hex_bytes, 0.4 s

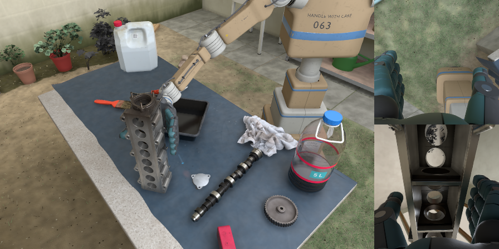R -156 648 648, -22 -1 -98, 97 2 -22, 150, tips 0 -90 180, 43 86 183, 14 86 183, -14 86 183, -43 86 183. L 837 812 600, 0 100 0, -100 0 5, 156, tips 0 97 180, 43 -93 183, 14 -93 183, -14 -93 183, -43 -93 183. Camera 1613, -3 68 74, 100 4 0

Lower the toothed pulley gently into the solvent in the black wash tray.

7F67FB5A580080080009E8008008008008008008008008008008008008008008007FF8027FE800800800000800800800800800800800800800800800800800800800
